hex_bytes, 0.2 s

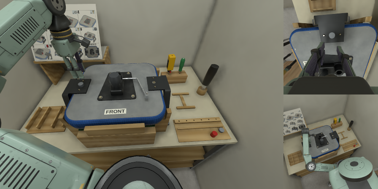R -276 305 427, 0 100 0, 2 0 100, 37. Base. Head -4 47. Camera 1328, 0 73 68, 100 0 0

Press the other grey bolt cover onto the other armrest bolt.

6047B46D08047E68D4B18800800800800800
